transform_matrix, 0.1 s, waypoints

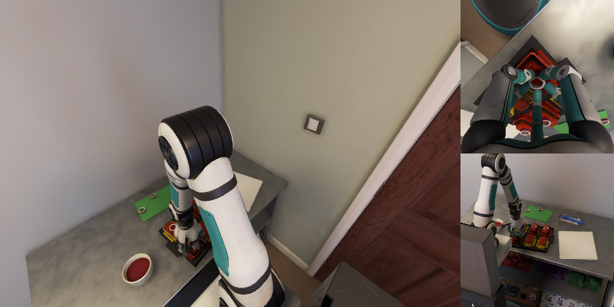R 391 -30 73, 0 0 -100, 100 -3 0, 26, tips 0 -21 146, 20 -7 145, 12 17 145, -12 17 145, -20 -7 145. Base. Camera 2 125 866, 55 -56 -62, -71 -70 0
matrix: 0.028 1.000 -0.002 0.391 1.000 -0.028 0.005 -0.030 0.005 -0.003 -1.000 0.073; gripper: 0.026; thumb: 0.000 -0.021 0.146; index: 0.020 -0.007 0.145; middle: 0.012 0.017 0.145; ring: -0.012 0.017 0.145; little: -0.020 -0.007 0.145
base: 0.000 0.000 0.000

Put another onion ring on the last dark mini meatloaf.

matrix: 0.028 1.000 -0.003 0.392 1.000 -0.028 0.001 -0.029 0.000 -0.003 -1.000 0.070; gripper: 0.024; thumb: 0.000 -0.020 0.146; index: 0.018 -0.006 0.144; middle: 0.011 0.016 0.144; ring: -0.011 0.016 0.145; little: -0.019 -0.006 0.145
